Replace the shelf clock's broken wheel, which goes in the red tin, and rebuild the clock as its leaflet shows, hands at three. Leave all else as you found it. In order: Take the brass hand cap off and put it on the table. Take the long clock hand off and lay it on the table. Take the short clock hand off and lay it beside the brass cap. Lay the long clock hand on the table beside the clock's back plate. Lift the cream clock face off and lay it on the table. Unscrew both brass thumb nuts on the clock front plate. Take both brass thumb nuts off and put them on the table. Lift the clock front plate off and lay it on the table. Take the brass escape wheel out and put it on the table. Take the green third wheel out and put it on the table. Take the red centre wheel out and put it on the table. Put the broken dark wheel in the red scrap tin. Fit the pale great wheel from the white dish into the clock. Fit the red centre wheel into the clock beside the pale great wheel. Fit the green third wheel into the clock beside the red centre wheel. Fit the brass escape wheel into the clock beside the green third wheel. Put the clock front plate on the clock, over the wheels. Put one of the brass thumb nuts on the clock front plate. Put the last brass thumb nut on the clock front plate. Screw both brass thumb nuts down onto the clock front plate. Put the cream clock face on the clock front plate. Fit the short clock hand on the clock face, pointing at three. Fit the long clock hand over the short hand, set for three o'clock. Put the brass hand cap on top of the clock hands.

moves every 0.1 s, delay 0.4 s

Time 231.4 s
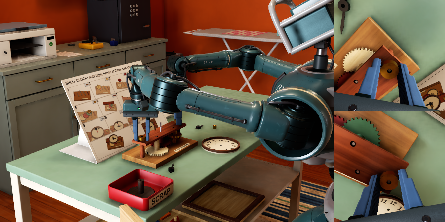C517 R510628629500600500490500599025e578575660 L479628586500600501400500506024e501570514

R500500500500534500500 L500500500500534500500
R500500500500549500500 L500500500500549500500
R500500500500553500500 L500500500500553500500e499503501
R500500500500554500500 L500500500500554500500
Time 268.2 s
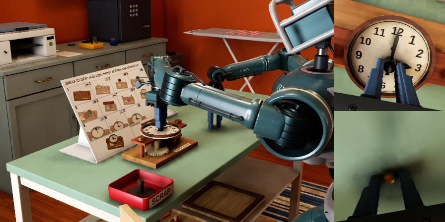C517 R549647668500600500586500551029e622581679 L495624606500600500559500580018e507571533

hold
hold
hold
hold
R500498500 L500498501
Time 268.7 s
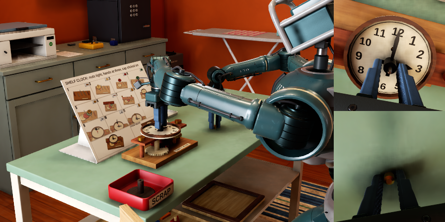C517 R548647668500600500586500551014e622581679 L495625606500600500559500581032e507572532

R500487500500499500500 L500488500
R497474497500498500500 L500478499
R489466488500495499500 L498473492e501484493
R480464478500493499500 L495474483
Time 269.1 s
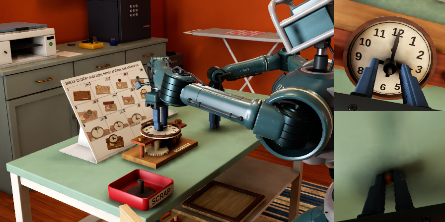C517 R548647668500600500586500551014e622580679 L495625607500600500559500581033e507571533

R473468470500493500500 L490480469
R470473465500494500500e464483489 L488488458
R468477463500495500500e461484486 L487494453
R466480462500495500500e460486483 L487498453
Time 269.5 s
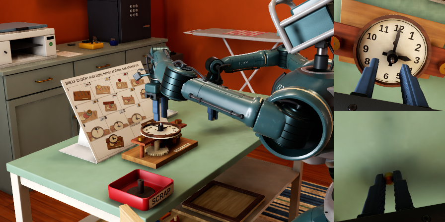C517 R542632662500600500581500558014e617576677 L493613601500600500559500580033e507565529

R466483461500495500500e460488480 L486501453
R466485461500495501500e461490478 L486504453
R465486461500495501500e462491475 L487507455
R465488461500495500500 L489510459
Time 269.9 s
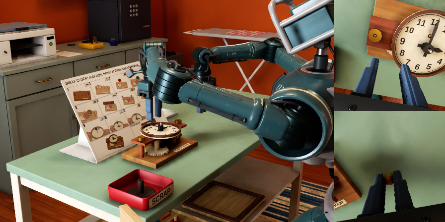C517 R528622645501600500576500565014e600569671 L488611581500600500559500580033e502564510

R465490460500495500500 L491514469
R465491460500494501500 L494515481
R465494461500494501500 L498510492
R467498463500493501500
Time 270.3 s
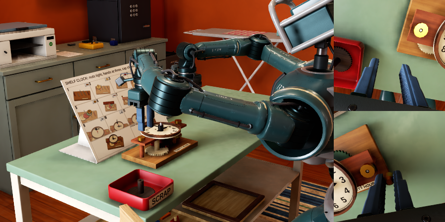C517 R514616630501600500572499570014e582565660 L483613564500600500559500580033e501567491

R475505471500493501500 L500500500
R483510482500493501500
R491508492
hold
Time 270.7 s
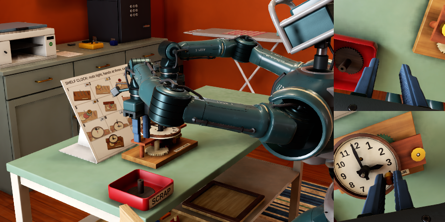C517 R498614610501600500564500577014e567565643 L481618559500600500559500580033e501569486

hold
hold
R501503500
R502506500
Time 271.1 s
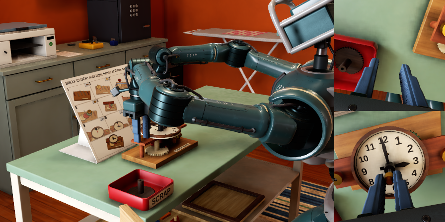C517 R495616607500600500560500580014e563567638 L481618558500600500559500580033e501569486

R501507501
R500506501
R500506500
R500506500500499500500
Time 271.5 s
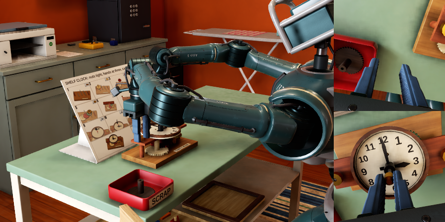C517 R495618607500600500560500580014e563567638 L481618559500600500559500580033e501569486

R500504500
hold
hold
R500502500
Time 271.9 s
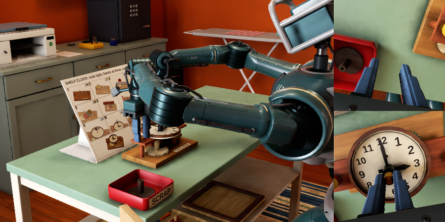C517 R495620607500600500560500580014e563569639 L481617559500600500559500580033e501569487

R500505500
R501507500
R501508500
R501508500
R501508500
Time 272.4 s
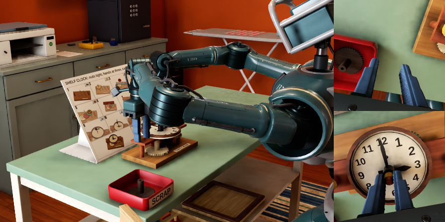C517 R495621607500600500559500580014e563569639 L481618559500600500559500580033e501569487

hold
hold
R501505500
R501502500
R501499500
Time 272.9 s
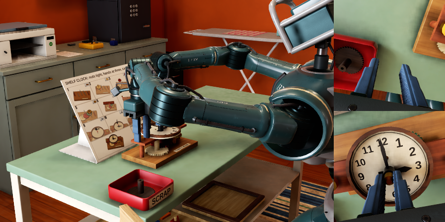C517 R495622607499600500559500580014e563569639 L481618558500600500559500580033e501569487

R501497500
R501496500
hold
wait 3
R500496500500501500516
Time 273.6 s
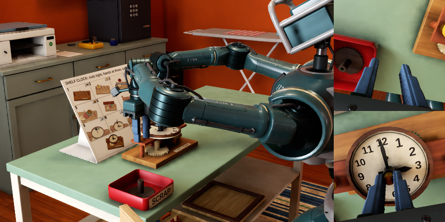C517 R495622607500600500559500581014e563569639 L481618559500600500559500580033e501569486

hold
hold
hold
R500496500 L501497494
R500485500 L502491485e505493485
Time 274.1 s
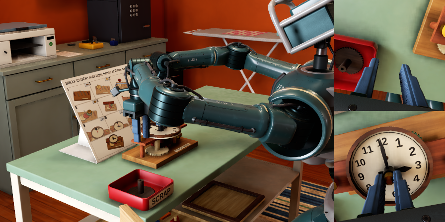C517 R495620607500600500560500580027e563569639 L481617559500600500559500580033e501569487

R505475502 L504484474e508492475
R514471506 L506480465
R524472512e519481519 L507479460
R532476516e526482526 L507478458
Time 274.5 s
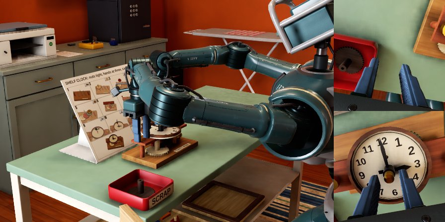C517 R495617607500600500560500580030e563567638 L482616556500600500559500580033e502568484

R537480518 L507480458
R540484519 L507484458
R541489519 L505491464
R540494519 L504500474
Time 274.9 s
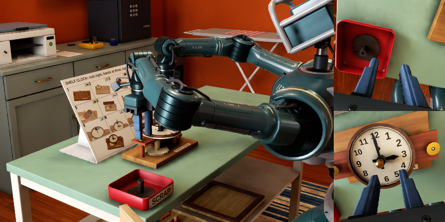C517 R503607611500600500560500580030e571560646 L484608541500600500559500580033e508567469

R533500516 L503505485
R523507511 L501504493
R513510506
hold
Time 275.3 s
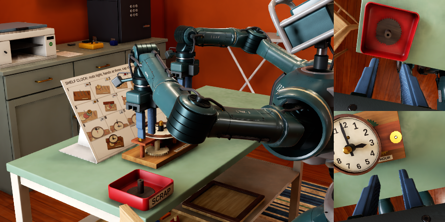C517 R520600619499600500560500580030e585558659 L487602524499600500559500580033e514570456

R501501500
hold
R500500500
hold
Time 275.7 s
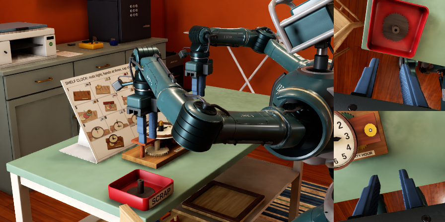C517 R529603623499600500560500580030e591559664 L487604521500600500559500580033e515571455

hold
hold
hold
hold
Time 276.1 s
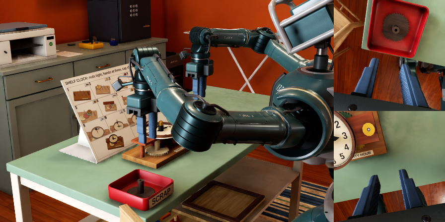C517 R529603623500600500560500580030e591559664 L487604521500600500559500580033e515571455

hold
hold
hold
hold
